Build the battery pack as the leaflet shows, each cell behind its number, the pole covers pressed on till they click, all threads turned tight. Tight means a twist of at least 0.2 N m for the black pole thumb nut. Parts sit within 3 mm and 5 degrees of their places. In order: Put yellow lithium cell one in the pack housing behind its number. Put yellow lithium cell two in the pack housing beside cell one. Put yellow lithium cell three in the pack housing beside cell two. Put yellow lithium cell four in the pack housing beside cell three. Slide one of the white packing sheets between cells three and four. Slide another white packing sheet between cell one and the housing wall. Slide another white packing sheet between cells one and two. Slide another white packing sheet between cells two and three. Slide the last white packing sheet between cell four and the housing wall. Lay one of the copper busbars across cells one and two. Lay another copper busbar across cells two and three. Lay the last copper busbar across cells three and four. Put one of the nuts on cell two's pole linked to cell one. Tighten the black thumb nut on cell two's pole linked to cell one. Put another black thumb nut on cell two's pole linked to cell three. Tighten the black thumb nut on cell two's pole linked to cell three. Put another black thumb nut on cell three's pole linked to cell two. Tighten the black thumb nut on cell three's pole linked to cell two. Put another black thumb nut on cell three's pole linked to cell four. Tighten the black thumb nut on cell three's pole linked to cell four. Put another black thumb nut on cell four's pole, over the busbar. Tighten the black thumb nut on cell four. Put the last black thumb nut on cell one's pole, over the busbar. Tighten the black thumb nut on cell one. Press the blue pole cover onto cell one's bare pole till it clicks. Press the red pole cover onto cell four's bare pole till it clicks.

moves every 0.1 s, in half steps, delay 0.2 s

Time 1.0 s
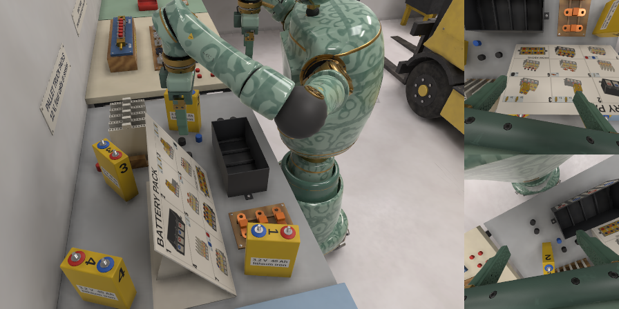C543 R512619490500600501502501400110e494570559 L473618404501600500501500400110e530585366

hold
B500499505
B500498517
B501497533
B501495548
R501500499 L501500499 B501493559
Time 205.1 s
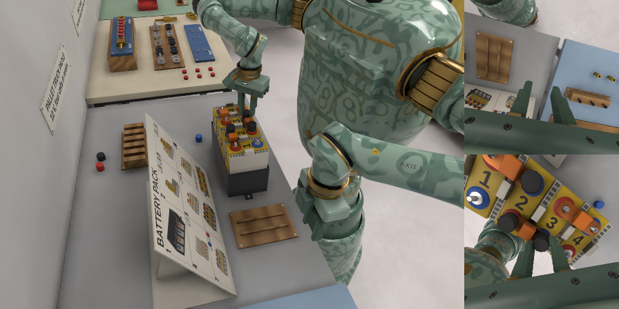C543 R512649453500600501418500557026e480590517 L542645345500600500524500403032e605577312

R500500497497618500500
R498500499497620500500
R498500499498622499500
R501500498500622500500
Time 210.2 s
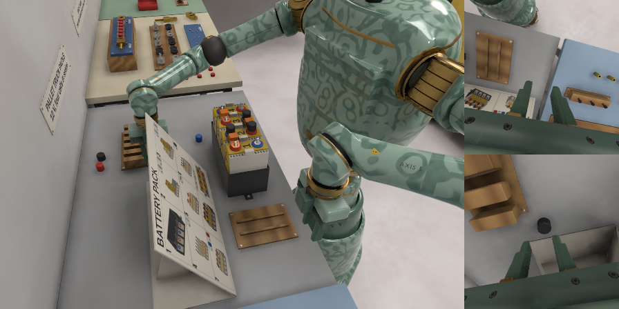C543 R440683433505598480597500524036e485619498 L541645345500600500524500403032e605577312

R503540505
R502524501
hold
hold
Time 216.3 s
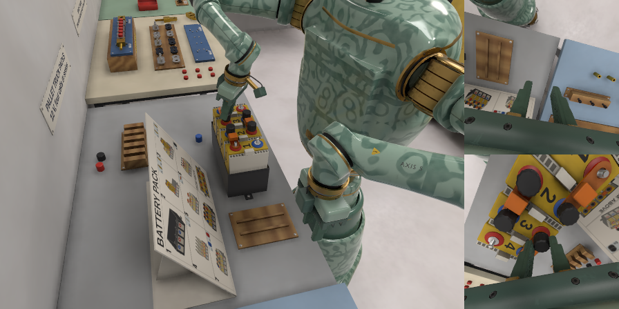C543 R497648449482598512447501415026e478581509 L542645345500600500524500403032e604577312

R500506500497616500500e501552506
R500506500497616500500
R503506500497616500500
R503506500499616502500
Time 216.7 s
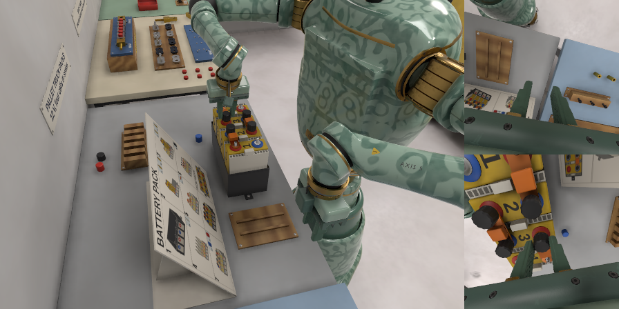C543 R497648449498598522401501486026e478589507 L541645345500600500524500403032e604577312

R503506500499616502500
R503506500499616502500
R503506500500616500500
R503506500500618500500e523564536
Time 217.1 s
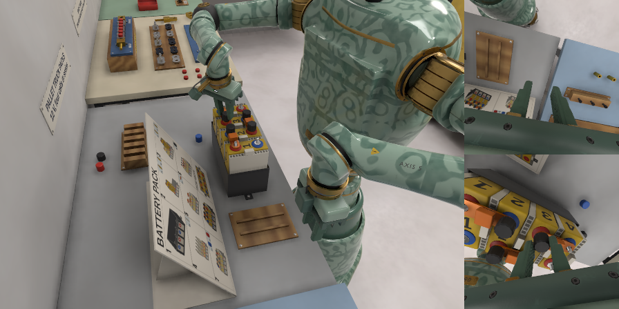C543 R497648449514598516425500567026e479599511 L541645345500600500524500403032e604577312

R503506500500618500500
R503506500500616500500
R503506500500616500500
R503506500498616499500e529544531
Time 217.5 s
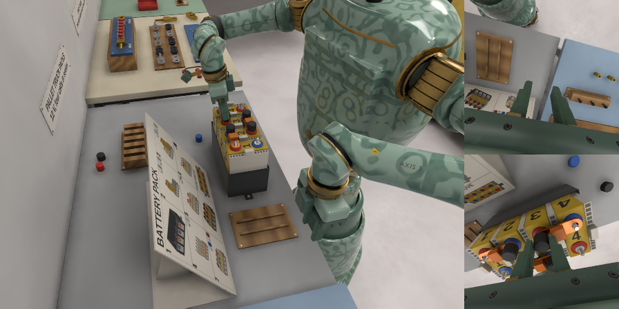C543 R497648449521598499503500600026e484611519 L541645345500600500524500403032e605577312

R503506500498616499500e525530530
R503506500500616500500e519518525
R501506498500608500500e514512518
R501506498498568499500
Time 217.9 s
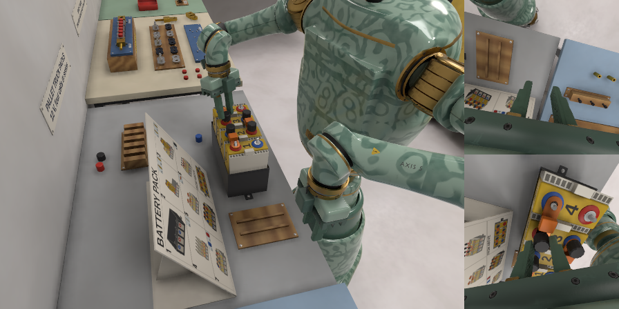C543 R497648449513598484579500562026e489619525 L542645345500600500524500403032e605577312

R501506498498526499500
hold
hold
R503502500505454509510
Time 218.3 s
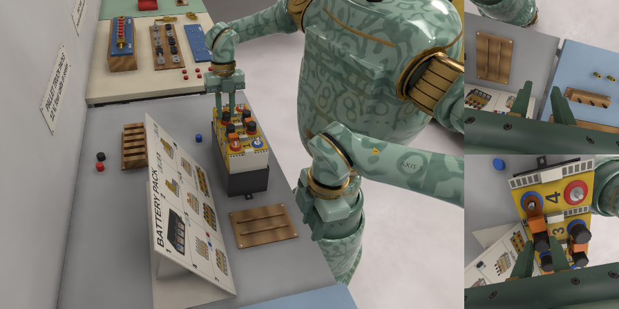C543 R497648449505598480597500525026e491621528 L542645345500600500524500403032e604577312

R501500498511410519507
R501498498514394521500
R500496500515392517500
R500496500516392512500
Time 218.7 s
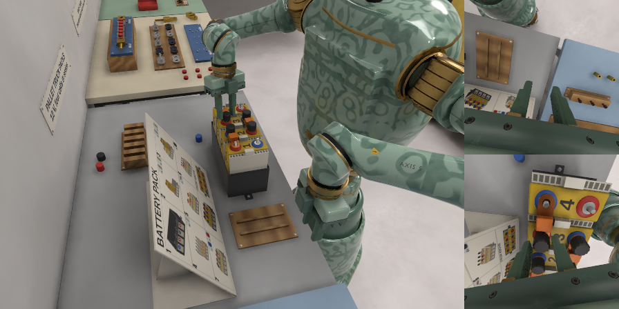C543 R497649449504599487577505563033e488616526 L541645345500600500524500403032e604577312

R500498500515392510500
R499498502509392505500
R502498501503392502500
R502498501500392500500
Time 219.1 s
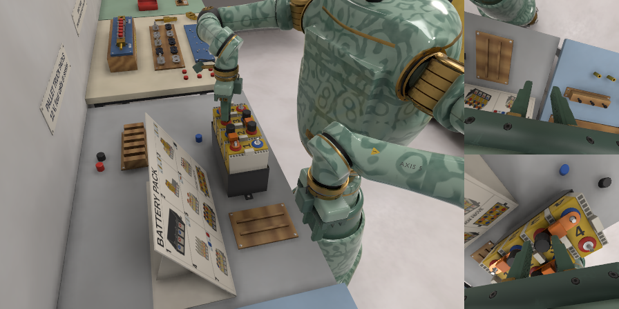C543 R497648449500600499516501599033e482604520 L541645345500600500524500403032e604577312

R502498501500390500500
R500498500500390500500
R500498500500392500500
R500500500500392500500
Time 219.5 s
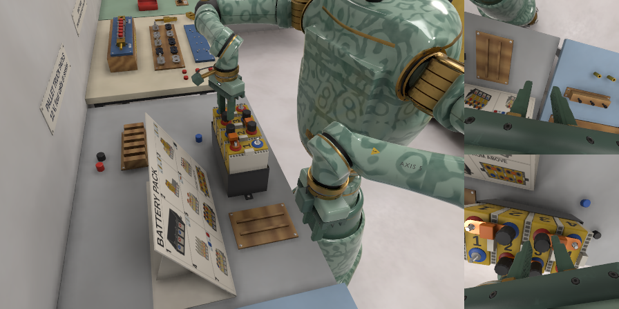C543 R497648449500600500430500572033e481597520 L541645345500600500524500403032e604577312

R502500501500392500500
R500498500500392500500
R500498500500392500500
R502500501500392500500
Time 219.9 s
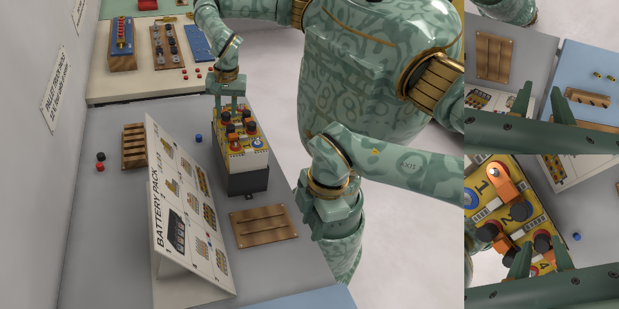C543 R497648449500600500400500498033e480591519 L541645345500600500524500403032e604577312

R502500501502392501500
R500498500502392501500
R501498498500390500500
R500498500500390500500
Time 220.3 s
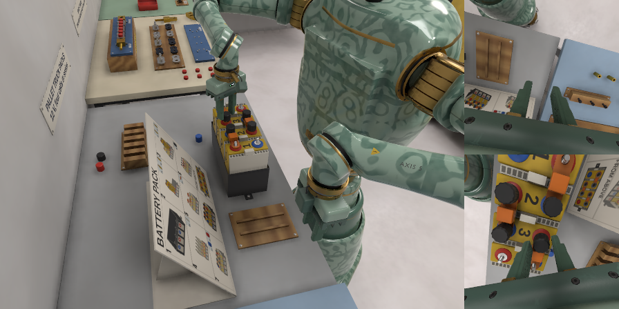C543 R497648449500600500433500425033e480585519 L541645345500600500524500403032e604577312

R500500500500392500500
R500500500500392500500
R500498500502400501500
R502498501502438501500
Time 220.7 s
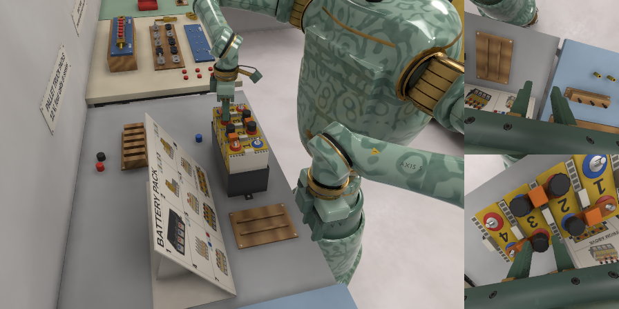C543 R497648449500600500509500400033e480580518 L541645345500600500524500403032e604577312

R502500501500478500500
hold
hold
R500498500500550500467
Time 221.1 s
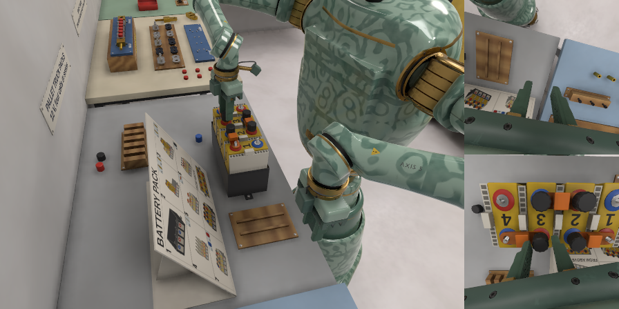C543 R497648449500600500546500411033e480577518 L541645345500600500524500403032e604577312

R500498500500600500500
R501500498498618499500
R501500498498620499500
R501500498498618499500
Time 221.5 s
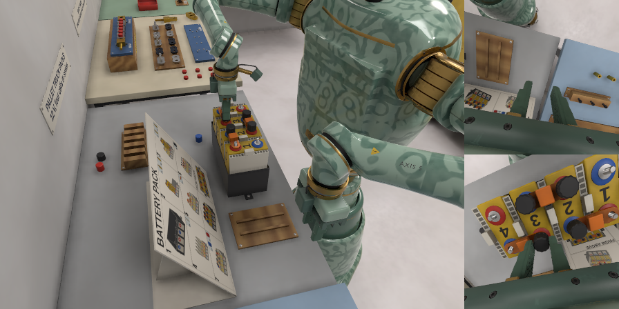C543 R497648449500600500500500400025e480579518 L541645345500600500524500403032e604577312

R501500498498618499500
R501500498497620500500
R501500498499620502500
R501500498500618500500
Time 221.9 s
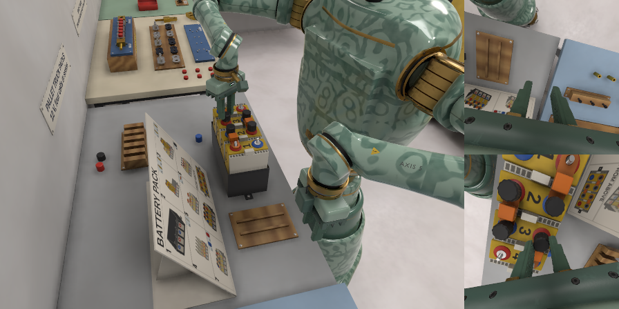C543 R497648449500600501422501437025e480584519 L541645345500600500524500403032e604577312

R501500498497618500500e502538504
R501500498497618500500
R501500498498620499500
R501500498500620500500
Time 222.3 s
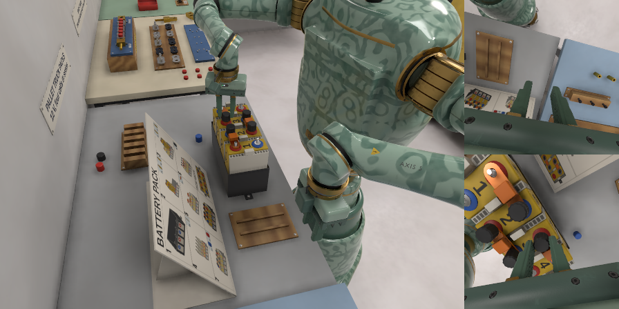C543 R497648449500600500402500522025e480591520 L541645345500600500524500403032e605577312

R501500498499618502500
R501500498497618500500
R500500500498618499500
R500500500498618499500
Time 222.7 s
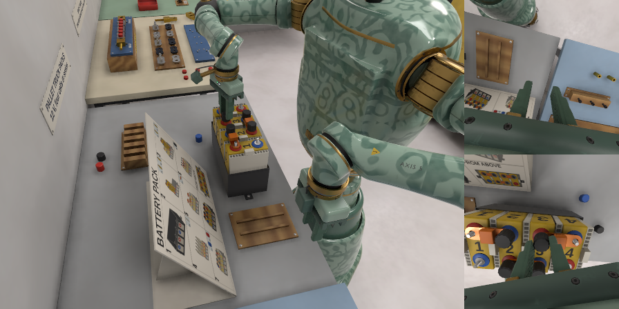C543 R497648449500600500456500590025e481597519 L541645345500600500524500403032e605577312

R500500500500620500500
R500500500500620500500
R500500500499618502500e506520499
R500500500499618502500e502506501
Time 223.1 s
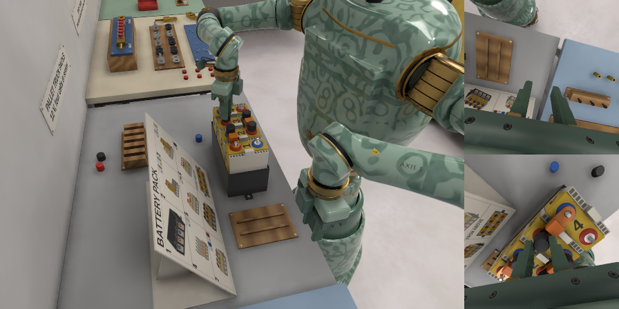C543 R497648449500600500543499590025e482604519 L542645345500600500524500403032e605577312

R500500500497618500500e502502501
R502500501497618500500
R502500501499610502500
R502500501500570500500
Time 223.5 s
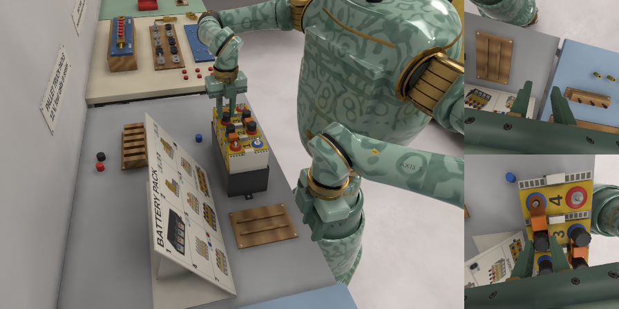C543 R497648449500600500597500523025e483607519 L541645345500600500524500403032e604577312

hold
R502500501500504500500
hold
hold
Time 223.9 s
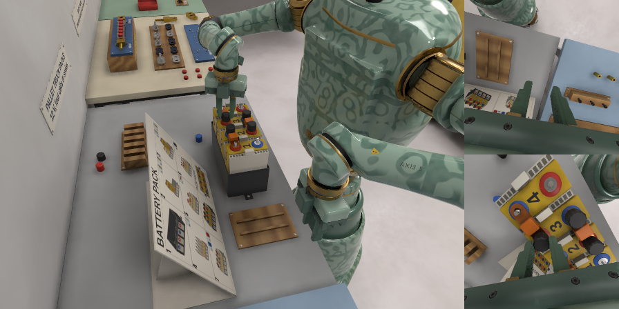C543 R497648449500600500598500481025e484611518 L541645345500600500524500403032e604577312

R502500501500450500510
R502500501500400500508
R501500498500382500500
R501498498502382501500
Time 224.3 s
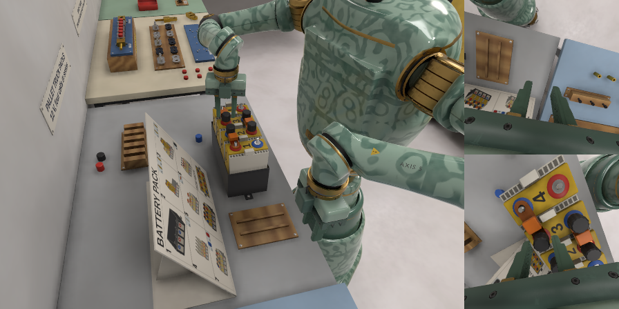C543 R497648449500600500600500506035e483610518 L541645345500600500524500403032e604577312

R500498500502382501500
R500498500500380500500
R500498500500382500500
R500498500500382500500
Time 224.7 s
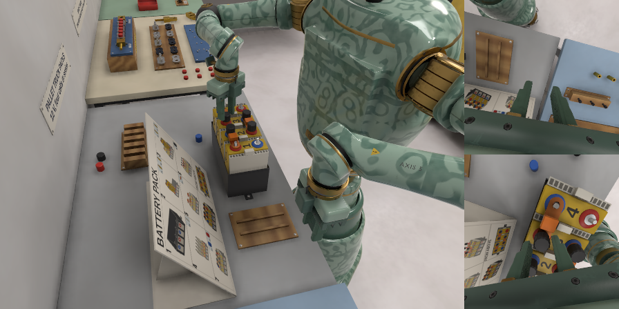C543 R497648449500600500567500575033e481602519 L541645345500600500524500403032e604577312

R502498501500382500500
R502498501500382500500
R500498500500380500500
R500500500500382500500
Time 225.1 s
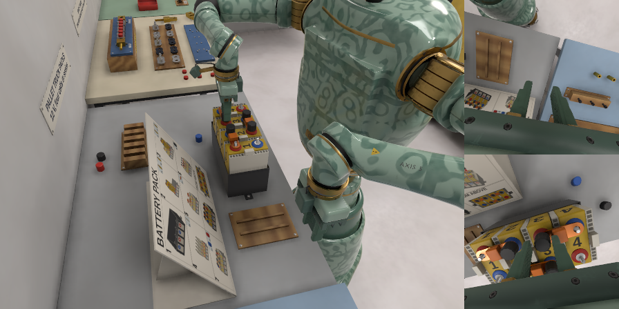C543 R497648449500600500472500596033e480595519 L541645345500600500524500403032e604577312

R500500500500382500500
R500498500500382500500
R500498500500382500500
R500498500500382500500
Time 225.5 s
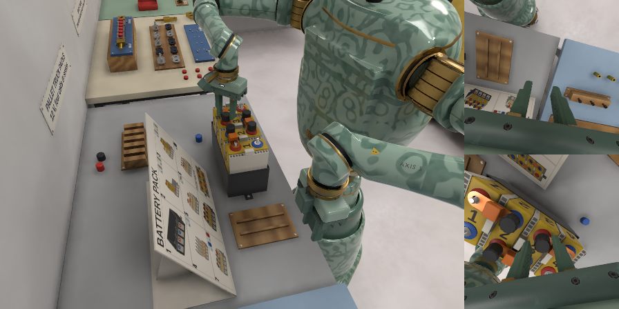C543 R497648449500600500407500538033e480588519 L541645345500600500524500403032e604577312

R500498500500382500500
R502498501499382502500
R502500501500380503500
R500500500502380501500
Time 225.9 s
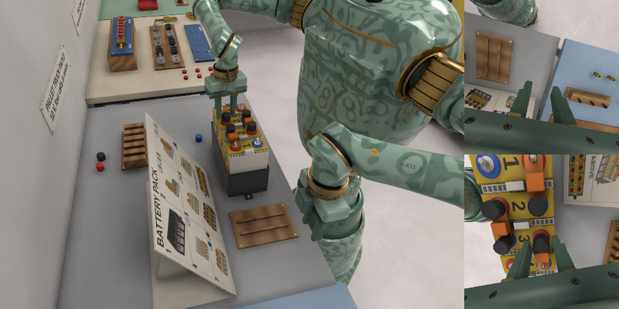C543 R497648449500600500408500462033e480582518 L541645345500600500524500403032e604577312

R501498498502382501500
R500498500500382500500
R500498500500382500500
R502498501502390501500
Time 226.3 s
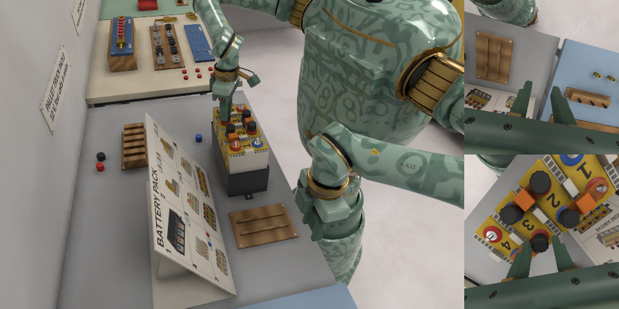C543 R497648449499600500484500401033e480577518 L541645345500600500524500403032e604577312

R502498501502430501500
R500500500
R500500500
hold
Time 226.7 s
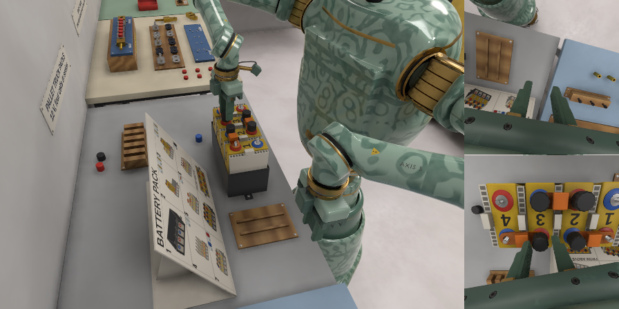C543 R497648449500600500546500411033e481573517 L541645345500600500524500403032e604577312

R502500501500508500467
R500500500500550500500
R500498500498594499500
R502498497498616499500
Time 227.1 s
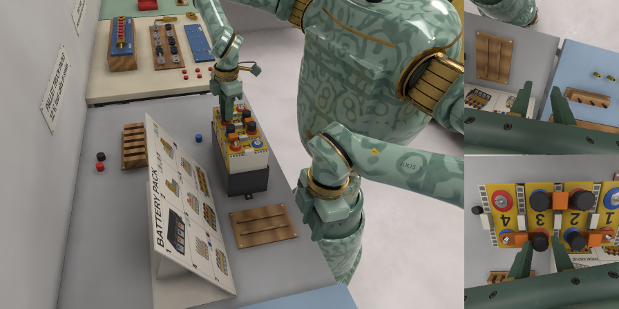C543 R497648449500600500540500408026e481573517 L541645345500600500524500403032e604577312

R502498497498620499500
R502498497498620499500
R502498497498620499500
R502498497497620500500
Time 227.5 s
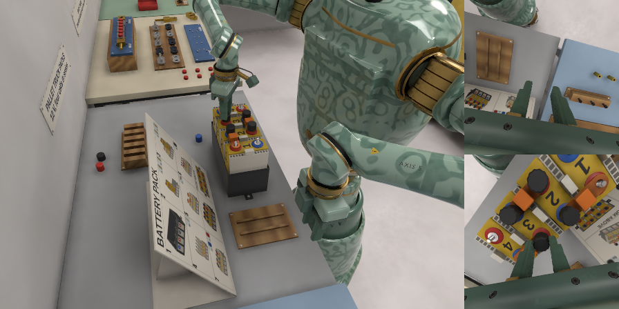C543 R497648449500600501468500405025e480577518 L541645345500600500524500403032e604577312

R502498497497620500500
R502498497497620500500
R501498496497620500500
R501498496497620500500
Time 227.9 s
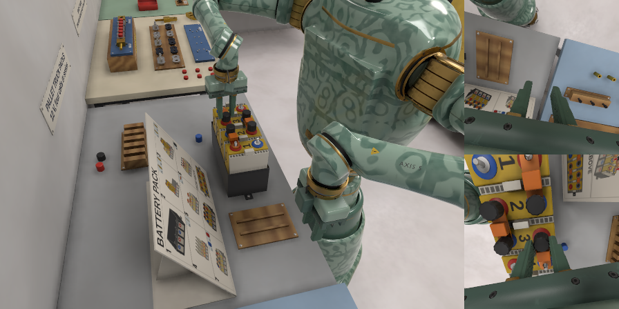C543 R497648449500600501406500466025e480583518 L541645345500600500524500403032e605577312

R501498496497620500500
R501498496497620500500
R500498497499620502500
R500498497499620502500
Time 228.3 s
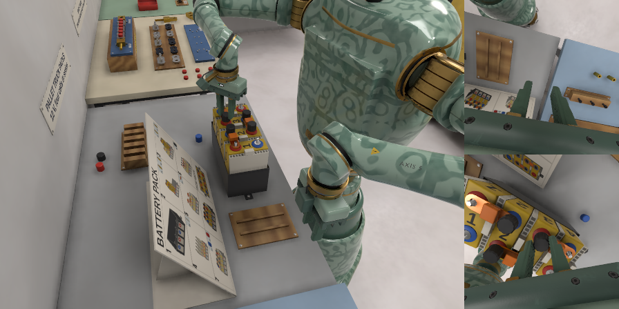C543 R497648449501600501422500562025e480589519 L541645345500600500524500403032e605577312

R500498497499620502500
R500498497499620502500
R500498497499618502500
R501498498499620502500
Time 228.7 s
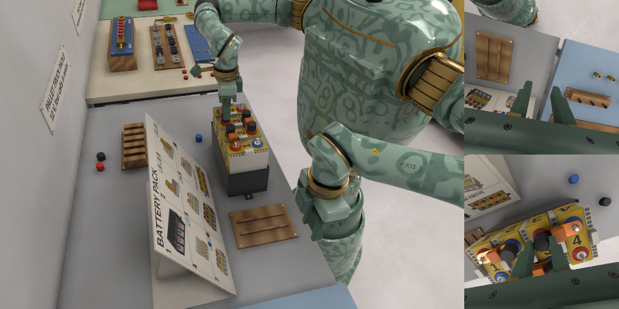C543 R497648449501600501500499600025e481595519 L541645345500600500524500403032e605577312

R501498498497620500500
R501498498497620500500
R501498498497620500500
R500498500499618502500
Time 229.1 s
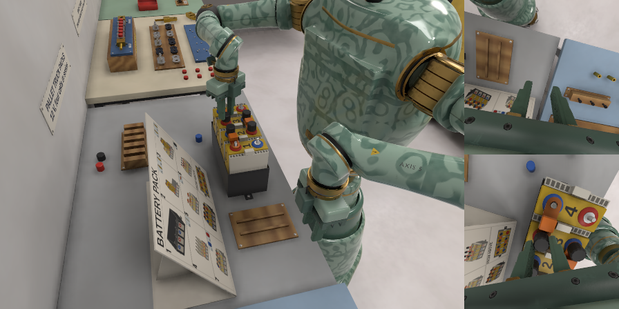C543 R497648449500600500578499563025e482602519 L541645345500600500524500403032e605577312

R500498500499610502500
R501498498499570502500
hold
hold
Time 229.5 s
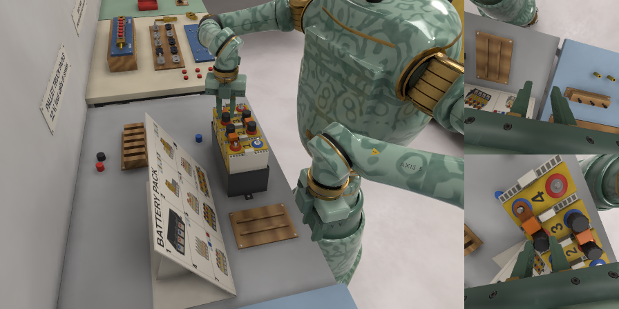C543 R497648449500600500599500485025e483609518 L541645345500600500524500403032e605577312

hold
R503498500500450500510
R503498500500400500508
R501498498499382502500
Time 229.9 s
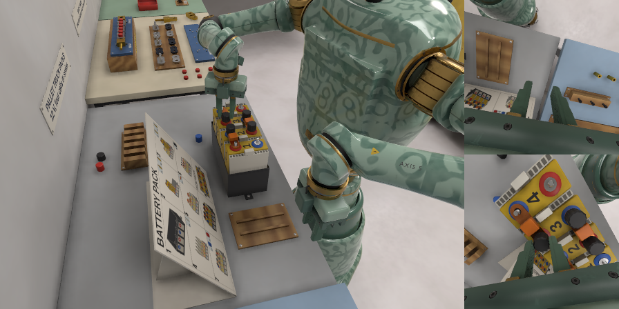C543 R497648449500600500599500485026e483610518 L541645345500600500524500403032e604577312

R500498500500380500500
R499498502500382500500
R500498500500382500500
R500500500500380500500
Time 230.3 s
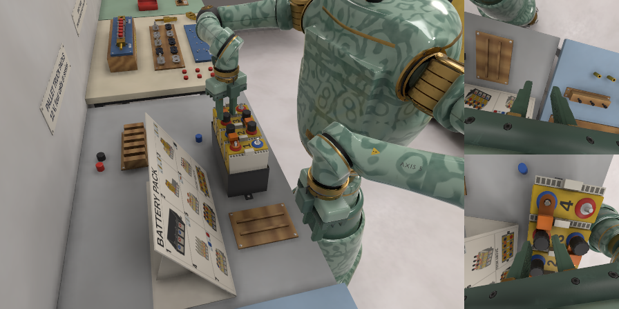C543 R497648449500600500574500567033e482603519 L541645345500600500524500403032e605577312

R500500500500382500500
R500498500500382500500
R502498501500382500500
R502498501500382500500
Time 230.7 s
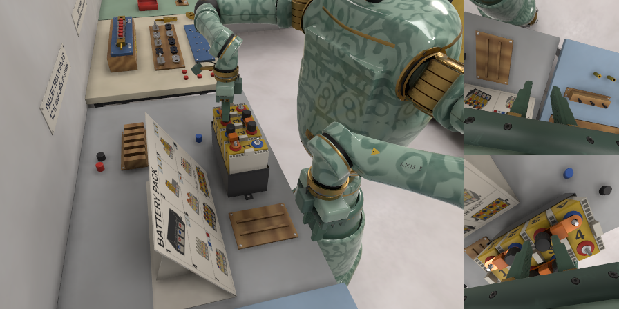C543 R497648448500600500494500600033e481596519 L541645345500600500524500403032e604577312

R500498500499382502500
R500498500499382502500
R500500500502380501500
R500500500502380501500
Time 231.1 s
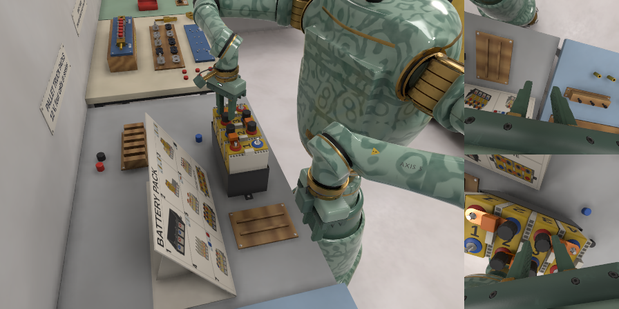C543 R497648449500600500418500558033e480589519 L541645345500600500524500403032e604577312

R500498500500382500500
R502498501500382500500
R502498501500382500500
R501498498502382501500
